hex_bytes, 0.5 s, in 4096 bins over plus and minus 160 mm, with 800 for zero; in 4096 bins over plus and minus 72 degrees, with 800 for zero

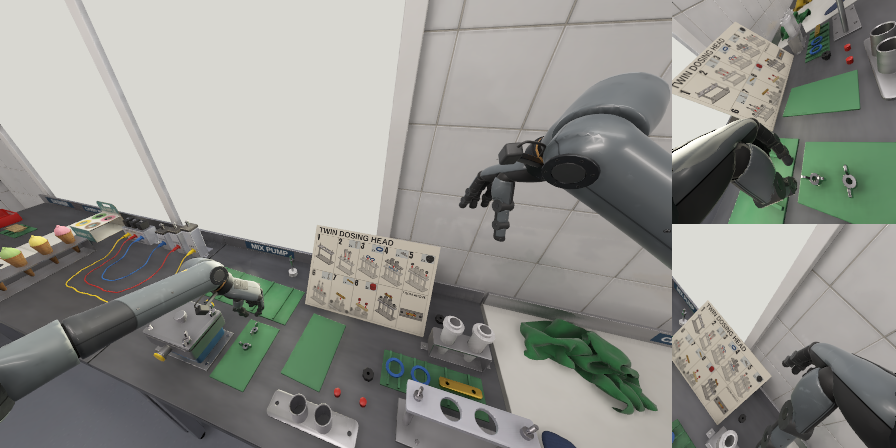R 293 233 381, 0 100 0, 4 0 100, 96, tips 17 -13 122, 29 106 123, 6 107 125, -18 107 121. L -268 623 440, -9 100 2, -93 -8 -36, 6, tips 17 -30 123, 25 -62 125, 6 -44 75, -13 -40 66. Base. Camera 715, 0 55 84, 100 0 0

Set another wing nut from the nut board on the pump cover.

8008008008008008000008008008008008008008008008008008008008247AC90D7FB7F9835EF9800800800800800800800800800800800800800800800
